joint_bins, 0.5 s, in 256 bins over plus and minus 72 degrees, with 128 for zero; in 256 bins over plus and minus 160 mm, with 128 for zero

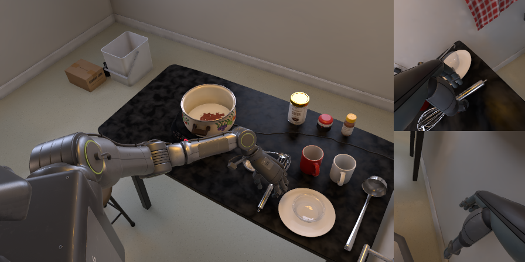R joints -9 -6 51 -25 -5 19, 345 -192 499, 0 0 -100, 100 0 0, 114, tips 18 -13 147, 25 124 148, 5 125 149, -15 125 145, -33 123 122. L joints 13 36 65 69 -62 -67, 588 502 789, 3 3 -100, -70 71 0, 45, tips 18 -24 148, 25 -87 149, 5 -87 149, -15 -88 145, -33 -91 130. Torso joints 887. Camera 293 -176 1911, 6 68 -73, 98 -17 -8

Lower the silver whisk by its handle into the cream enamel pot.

128 128 128 128 128 128 255 128 128 128 128 128 128 128 128 128 128 128 128 128 128 128 130 126 121 129 131 122 90 128 126 128 128 130 128 128 130 128 128 130 128 128 129 128 128
